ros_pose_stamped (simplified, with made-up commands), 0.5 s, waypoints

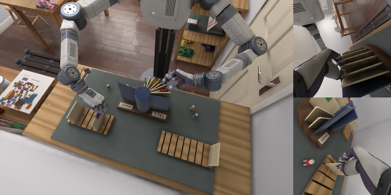R 714 -188 986, 38 4 -92, 1 100 5, 1, tips 15 37 125, 24 53 126, 6 54 125, -10 40 66, -21 39 59. L 511 116 1044, 53 -71 -46, 79 62 -4, 13, tips 15 -33 125, 24 -61 126, 6 -61 125, -10 -40 60, -22 -41 54. Base. Camera 910 128 1678, -43 -13 -89, -27 96 -1
right_pose: {position: {x: 0.7139, y: -0.1880, z: 0.9863}, orientation: {x: 0.008, y: 0.981, z: 0.024, w: 0.194}}
right_gripper: {position: 0.0014}
right_thumb: {thumb_x: 0.0148, thumb_y: 0.0374, thumb_z: 0.1245}
right_index: {index_x: 0.0244, index_y: 0.0533, index_z: 0.1261}
right_middle: {middle_x: 0.0064, middle_y: 0.0542, middle_z: 0.1250}
right_ring: {ring_x: -0.0101, ring_y: 0.0400, ring_z: 0.0657}
right_little: {little_x: -0.0211, little_y: 0.0389, little_z: 0.0591}
left_pose: {position: {x: 0.5105, y: 0.1164, z: 1.0436}, orientation: {x: 0.364, y: 0.772, z: -0.243, w: 0.460}}
left_gripper: {position: 0.0132}
left_thumb: {thumb_x: 0.0149, thumb_y: -0.0328, thumb_z: 0.1247}
left_index: {index_x: 0.0236, index_y: -0.0613, index_z: 0.1257}
left_middle: {middle_x: 0.0060, middle_y: -0.0607, middle_z: 0.1254}
left_ring: {ring_x: -0.0097, ring_y: -0.0404, ring_z: 0.0602}
left_little: {little_x: -0.0222, little_y: -0.0409, little_z: 0.0542}
base: {forward: 0.0000, left: 0.0000, turn_left: 0.000}

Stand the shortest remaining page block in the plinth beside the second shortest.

right_pose: {position: {x: 0.7139, y: -0.1879, z: 0.9951}, orientation: {x: 0.009, y: 0.981, z: 0.030, w: 0.192}}
right_gripper: {position: 0.0005}
right_thumb: {thumb_x: 0.0168, thumb_y: 0.0574, thumb_z: 0.1165}
right_index: {index_x: 0.0214, index_y: 0.0423, index_z: 0.1221}
right_middle: {middle_x: 0.0059, middle_y: 0.0470, middle_z: 0.1216}
right_ring: {ring_x: -0.0101, ring_y: 0.0400, ring_z: 0.0614}
right_little: {little_x: -0.0202, little_y: 0.0400, little_z: 0.0544}
left_pose: {position: {x: 0.5044, y: 0.1242, z: 1.0489}, orientation: {x: 0.365, y: 0.776, z: -0.241, w: 0.455}}
left_gripper: {position: 0.0134}
left_thumb: {thumb_x: 0.0150, thumb_y: -0.0319, thumb_z: 0.1247}
left_index: {index_x: 0.0235, index_y: -0.0608, index_z: 0.1257}
left_middle: {middle_x: 0.0060, middle_y: -0.0601, middle_z: 0.1254}
left_ring: {ring_x: -0.0097, ring_y: -0.0399, ring_z: 0.0655}
left_little: {little_x: -0.0210, little_y: -0.0387, little_z: 0.0597}
